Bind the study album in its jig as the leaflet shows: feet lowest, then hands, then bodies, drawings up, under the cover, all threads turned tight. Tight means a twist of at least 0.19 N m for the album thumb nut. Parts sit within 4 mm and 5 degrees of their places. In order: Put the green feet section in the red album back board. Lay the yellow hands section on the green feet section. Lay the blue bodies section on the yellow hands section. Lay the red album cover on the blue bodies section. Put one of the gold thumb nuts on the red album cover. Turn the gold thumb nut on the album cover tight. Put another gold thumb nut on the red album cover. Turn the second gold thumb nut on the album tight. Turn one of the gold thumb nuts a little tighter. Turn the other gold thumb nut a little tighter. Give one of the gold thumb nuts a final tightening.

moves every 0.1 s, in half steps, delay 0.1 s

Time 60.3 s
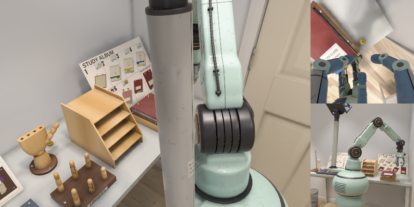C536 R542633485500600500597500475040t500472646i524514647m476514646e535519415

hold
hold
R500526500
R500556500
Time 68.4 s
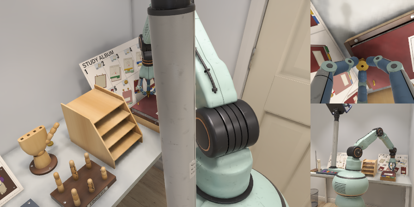C536 R495658495500600501503501400020t500483646i515509646m483510646e513541428

R500506500
hold
hold
R500504500
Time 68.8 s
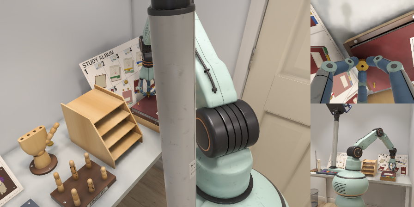C536 R495659495500600501503501400020t500483646i515509646m483510646e513542429

R500508500
R500510500
R500508500500508500500
R500504500500548500500
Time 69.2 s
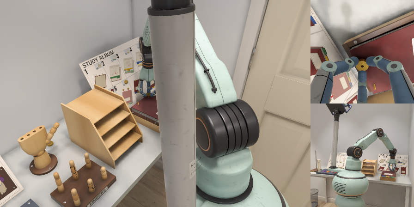C536 R495661495500600501502501400020t500483646i515509646m483510646e512542429

R500502500498590501500
R500500500498608501500
R500500500499612498500
R499498498499612498500
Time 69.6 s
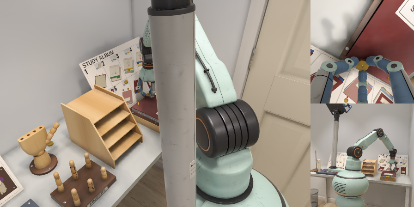C536 R495661495500600500440500420020t500483646i515509646m483511646e513543430

R499500498500614500500
R499500498500614500500
R499498498500614500500
R499500498500614500500
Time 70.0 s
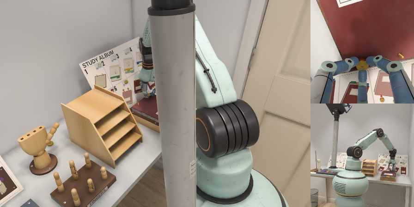C536 R495661494500600500400500492020t500483647i515508646m483511646e512543429

R497500500500614500500
R498500501500612500500
R498500501500612500500
R498500501501614502500
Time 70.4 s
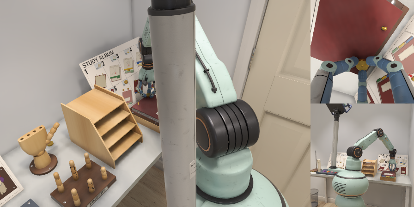C536 R494661494500600500429500570020t500483647i515508646m483510646e512543429

R498500501501612502500
R498500501500612500500i489496495
R498500501498612501500
R500500503500612500500
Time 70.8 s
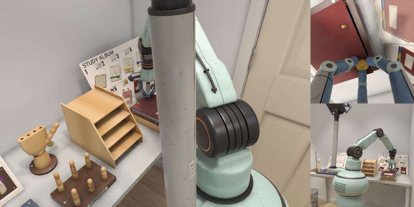C536 R494662494500600500506500600020t500483647i515509646m483510646e512543429

R501500502500612500500
R501500502500614500500
R501500502500612500500
R501500502500612500500
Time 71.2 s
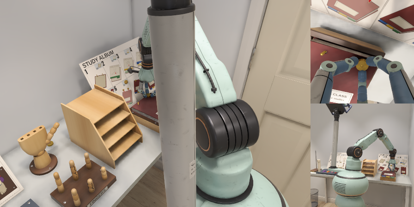C536 R494662495500600500580500561020t500483647i515509646m483510646e512543429

R501500502500612500500
R503500500500612500500
R502500499500612500500
R502500499500612500500
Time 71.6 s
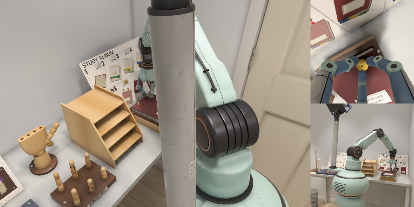C536 R494662495500600500598500481020t500483647i515509646m483510646e512543430

R502500499500604500500
R502500499500566500500
hold
hold
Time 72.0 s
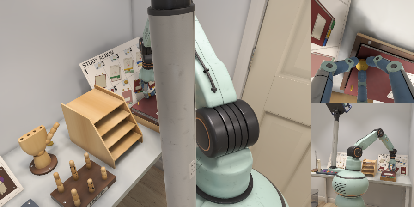C536 R494662495500600500569500428020t500483647i515509646m483510646e512543430

Rt499509496i491495495
R500500500499500498500t500507497i493496496m508495496
Rt500502499i498499499m503498499
Rt500499500i501501500m499501500
Rt500497500i503502500m497501500
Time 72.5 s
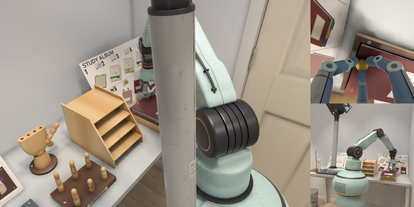C536 R494662495501600500569499428021t500482647i515509646m483510646e512544430

Rt500495500i504503500m496502500
Rt500493500i505503500m495503500
Rt500495500m498501500
hold
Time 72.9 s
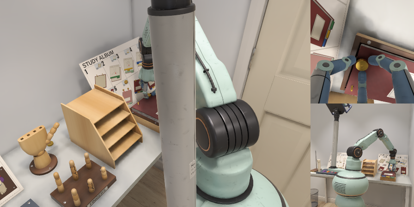C536 R494662495501600500569499428032t500476647i520512646m478513647e512544430

R500498500
hold
R500498500500492500500
R499500498500454500500
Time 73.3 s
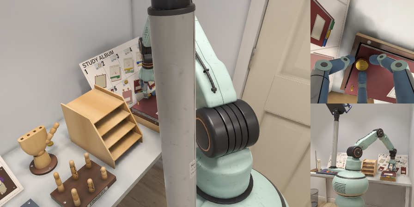C536 R494661495501600500570499428034t500475647i521513646m478513647e512543430

R499500498500412500500
R499500498501392502500
R500500500501388502500
R500500500500388500500
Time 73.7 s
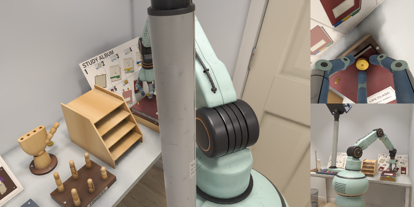C536 R494661495500600500599500485034t500475647i521512646m478512647e512543429

R500500500500386500500
R500500500500388500500
R500500500500388500500
R500500500500388500500
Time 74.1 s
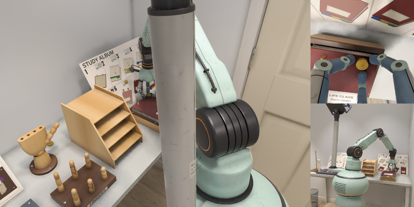C536 R494661495500600501576499565034t500475647i521512646m478512647e512543429

R500500500500388500500
R500500500500388500500
R500500500500388500500
R500500500500388500500
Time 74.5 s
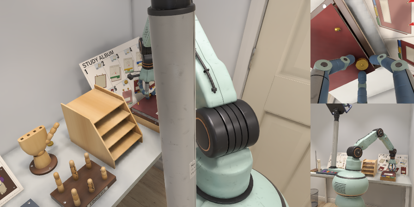C536 R494661495500600501501499600034t500475647i521512646m478512647e512543429

R500500500500388500500
R500500500500388500500
R500500500500388500500
R500500500500388500500
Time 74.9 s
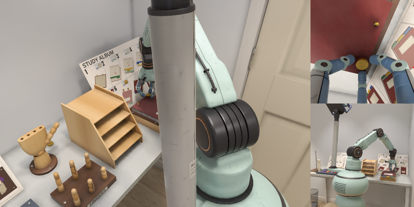C536 R494661495499600500426499567034t500475647i521512646m478512647e512543429

R500500500500386500500
R500500500500386500500
R500500500500388500500
R500500500500388500500
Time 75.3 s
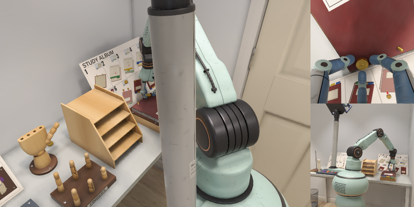C536 R494661495499600500401499487034t500475647i521512646m478512647e512543430

R500500500500388500500
R500500500500390500500
R500502500501388502500
R500502500501388502500
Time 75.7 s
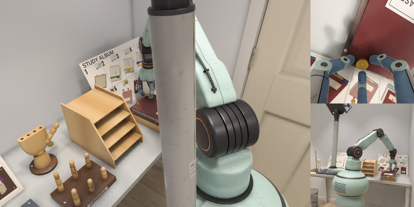C536 R494661495500600499444499417034t500475647i521512646m478512647e512543430

R500502500502396499500
R500502500502434499500
R500500500500478500500
hold
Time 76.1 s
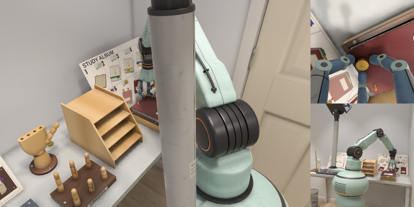C536 R494662495500600500501500400034t500475647i521512646m478512647e512543430

R500500500
R500500500500500500500t500505500i496498500m504498500
hold
Rt500505500m504498500
Rt500505500i496498500m504497500
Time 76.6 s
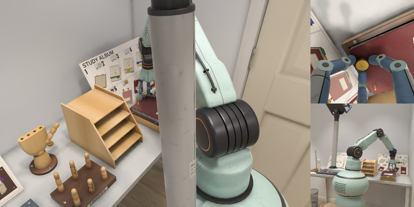C536 R494662495500600500501500400029t500478647i519511646m481511647e512543430

Rt500505500i496498500m504497500
Rt500501500i496497500m501500500
Rt500503498i497498498m504498498
Rt500506497i493496496m508496496
Rt500509496i491495495m510494495
Rt500507497i493496496m508495496
R500500500500508500500
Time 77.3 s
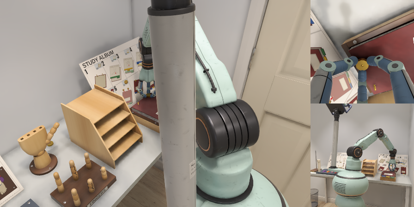C536 R494662495500600500501500400022t500481647i516510646m483510646e512543430

R500500500500546500500
R500500500500586500500m508495496
R500500500500604500500t500507497i491496496m508494496
R500498500500608500500t500508497i490496496m509493496
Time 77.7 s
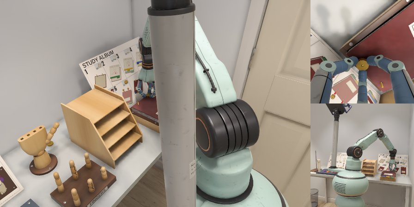C536 R494662495500600500468500405021t500482646i517509646m484510646e512543430

R500498500500608500500i489495495m509492495
R500500500500606500500t500508496
R500500500500606500500
R500498500500606500500i489496495
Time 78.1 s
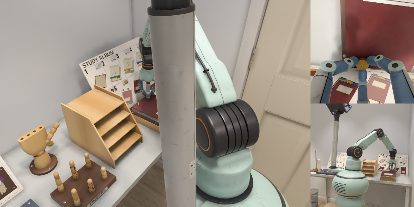C536 R494662495500600500409500458021t500482646i517509646m485510646e512543430

R500498500498608501500
R500500500498608501500
R500500500500608500500
R499498498500608500500
